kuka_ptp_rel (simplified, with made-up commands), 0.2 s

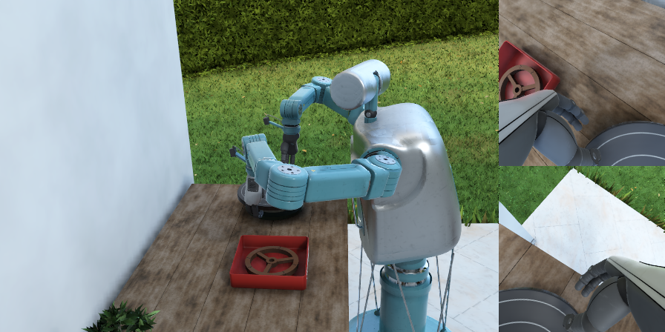R joints 124 54 -97 131 -77 84 -3, 426 -153 82, 12 66 -74, -13 -73 -67, 40, tips 15 19 124, 24 75 125, 6 74 125. L joints 119 44 -95 115 103 -86 150, 474 123 83, -11 -66 -74, -12 -73 67, 41, tips 15 -19 124, 24 -74 125, 6 -75 125. Torso joints 161. Base. Camera 208 1507 800, 19 -90 -38, -98 -18 -6

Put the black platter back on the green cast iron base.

R: PTP_REL {A1 4.62, A2 3.18, A3 1.87, A4 -1.22, A5 5.77, A6 4.16, A7 -3.60}
R: GRIP(52.9)
R: SET_thumb({thumb_x -0.1, thumb_y -7.6, thumb_z -0.3})
R: SET_index({index_x 0.1, index_y 8.1, index_z 0.0})
R: SET_middle({middle_x 0.0, middle_y 8.9, middle_z 0.0})
L: PTP_REL {A1 0.91, A2 2.02, A3 4.75, A4 -2.20, A5 2.80, A6 -5.76, A7 -2.80}
L: GRIP(54.6)
L: SET_thumb({thumb_x 0.1, thumb_y 8.7, thumb_z 1.0})
L: SET_index({index_x 0.0, index_y -9.1, index_z 0.0})
L: SET_middle({middle_x 0.0, middle_y -9.1, middle_z 0.7})
SET_torso({t1 2.2})
